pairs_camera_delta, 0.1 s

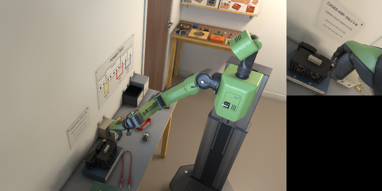R -174 245 1446, -19 76 63, -90 -38 18, 38, tips 15 20 124, 23 73 125, 6 73 125, -10 40 66. Base. Camera 1300, 4 -78 -63

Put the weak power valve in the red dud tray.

position x=+41 y=-9 z=+46 rotation rx=+2.4 ry=-1.2 rz=+2.4 grip=-1 thumb thumb_x=+0 thumb_y=+0 thumb_z=+0 index index_x=+0 index_y=-1 index_z=+0 middle middle_x=+0 middle_y=-1 middle_z=+0 ring ring_x=+0 ring_y=+0 ring_z=+0 | base forward=+0 left=+0 turn_left=+0.0
